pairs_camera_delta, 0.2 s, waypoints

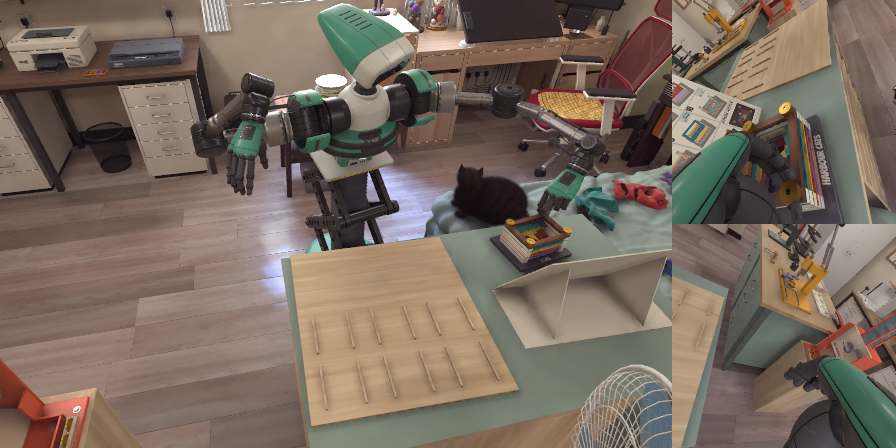R -203 -119 1069, 0 75 66, -27 64 -72, 96, tips 15 -12 123, 21 106 124, 4 106 125, -13 107 122, -28 104 102. L 654 -43 1294, 1 74 67, 77 -44 47, 22, tips 16 -29 124, 24 -65 125, 6 -66 125, -10 -41 56, -22 -42 52. Base. Camera 925, 0 -75 -66

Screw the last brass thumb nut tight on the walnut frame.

R: position x=+0 y=+0 z=+0 thumb thumb_x=+0 thumb_y=+0 thumb_z=+0 middle middle_x=+0 middle_y=+0 middle_z=+0 | L: position x=-1 y=-1 z=+0 rotation rx=-0.7 ry=-21.3 rz=-18.0 grip=+5 thumb thumb_x=+0 thumb_y=+2 thumb_z=+0 index index_x=+0 index_y=-2 index_z=+0 middle middle_x=+0 middle_y=-2 middle_z=+0 ring ring_x=+0 ring_y=+0 ring_z=+0 little little_x=+1 little_y=+0 little_z=+0 | base forward=+0 left=+0 turn_left=+0.0
